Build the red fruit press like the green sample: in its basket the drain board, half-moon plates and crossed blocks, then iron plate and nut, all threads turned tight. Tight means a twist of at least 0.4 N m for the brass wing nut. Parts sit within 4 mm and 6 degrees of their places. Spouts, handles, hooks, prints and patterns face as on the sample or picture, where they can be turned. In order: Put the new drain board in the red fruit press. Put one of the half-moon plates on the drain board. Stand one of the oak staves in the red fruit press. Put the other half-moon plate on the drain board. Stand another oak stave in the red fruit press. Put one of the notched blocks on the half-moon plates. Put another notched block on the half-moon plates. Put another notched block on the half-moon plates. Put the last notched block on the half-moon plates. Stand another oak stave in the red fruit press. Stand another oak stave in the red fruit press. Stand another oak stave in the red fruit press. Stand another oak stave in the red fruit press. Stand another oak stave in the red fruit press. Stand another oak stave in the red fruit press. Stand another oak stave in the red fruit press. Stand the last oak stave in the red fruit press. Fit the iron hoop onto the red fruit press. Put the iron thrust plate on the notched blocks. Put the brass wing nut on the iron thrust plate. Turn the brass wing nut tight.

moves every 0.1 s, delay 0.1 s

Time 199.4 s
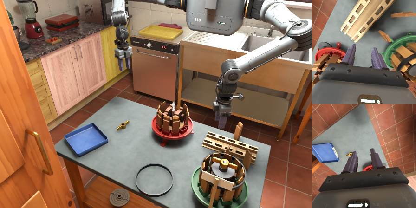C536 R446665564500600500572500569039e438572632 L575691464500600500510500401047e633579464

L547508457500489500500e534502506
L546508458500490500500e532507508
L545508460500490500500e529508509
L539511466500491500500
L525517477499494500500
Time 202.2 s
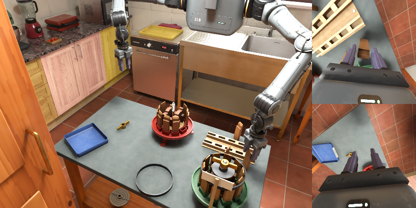C536 R446665564500600500572500569039e438572632 L606714436500600500533500406039e648592469

hold
L500500500
hold
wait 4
L500492500
L500481501500501500500e506486498
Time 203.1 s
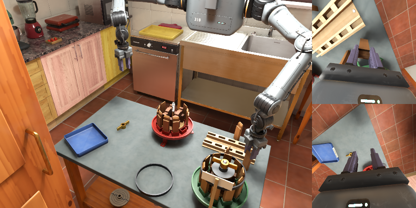C536 R446665564500600500572500569039e438572632 L606714436500600500533500406032e648592469

L496468504500502500500
L491461511500505500500
L482469523500510500500
L473482535500516500500
L466490544501519500500e486494495
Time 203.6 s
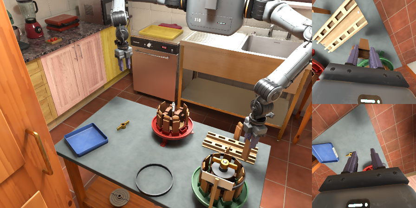C536 R447665564500600500572500569039e438572632 L602698441500600500525500403032e653582468

L464492546501520500500e481495494
L463492546500520500500e477498494
L462492546500521500500e470497493
L459492540501521500500
L455492532501520500500
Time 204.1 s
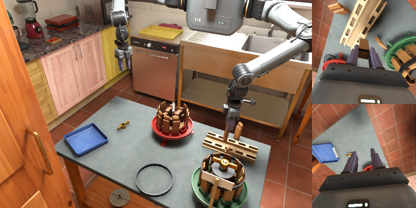C536 R446665564500600500572500569039e438572632 L582693466500600500487500401032e642580465

L449491524500520500500
L445492518500521500500
L443492515500521500500e442496505
L443492515500520500500e442494509
L446493514500519501500
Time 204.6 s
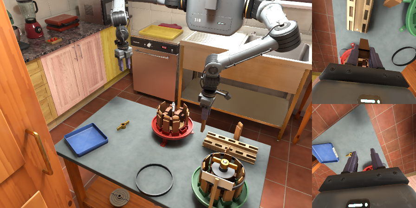C536 R447665564500600500572500569039e438572632 L554689480500600500449501414032e614580465

L452497513500517501500
L467504508500512500500
L482512504500507500500
L494510501
hold
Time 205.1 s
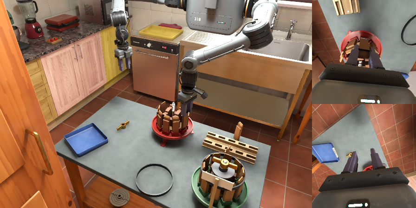C536 R446665564500600500572500569039e437571632 L533690485500600500428501430032e593581471

hold
L500500500
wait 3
L500501500
L500503500
L500505500
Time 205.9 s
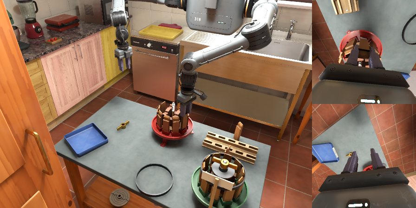C536 R446665564500600500572500569039e438571632 L532691485500600500428500431032e593582472

L500505500
L500505501
L500505501
L500505500
L500505500
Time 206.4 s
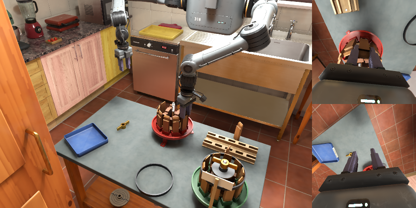C536 R446665564500600500572500569039e438571632 L532694486500600500428500431032e592584472

L501505500
L501505500
L500505499
L500505500
L500505500
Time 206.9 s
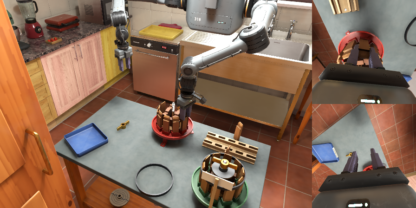C536 R446665564500600500572500569039e438571632 L532696485500600500428500431032e592585472

L500505500
L500505500
L500505500
L500504500
hold
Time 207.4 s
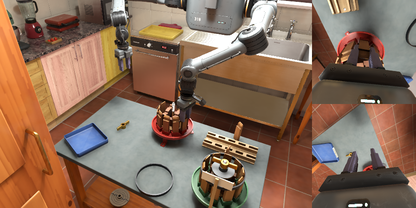C536 R446665564500600500572500569039e438571632 L532699485500600500428500431032e592587473

hold
L500500500
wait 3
L500500500500500500510
L500500500500500500507
hold
hold
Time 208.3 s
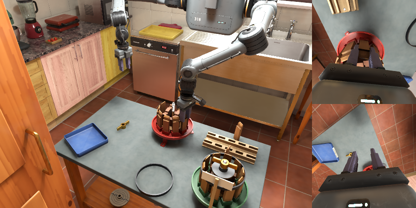C536 R446665564500600500572500569039e438571632 L532699485500600500428500431032e592587473

hold
hold
L500497500
L500489500
L503479498
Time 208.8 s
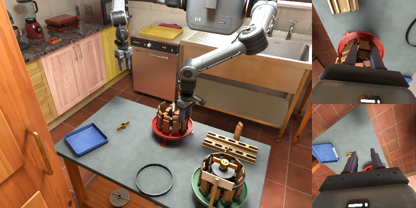C536 R446665564500600500572500569039e438571632 L532699485500600500428500431039e592587473

L509469492500499500500
L519471484500498500500
L533489471500497500500
L544506463500496499508e539495488
L548512459500496499500e541497491
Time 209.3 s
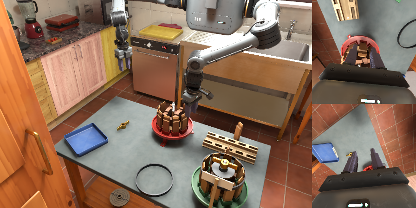C536 R446665564500600500572500569039e438571632 L541687478500600500430500429039e603579468

L548512458500496500500e543499493
L549513458500495500500e540501495
L549513459500495500500e537503497
L546511459500496501500e534503499
L539513466500497500500e529511502
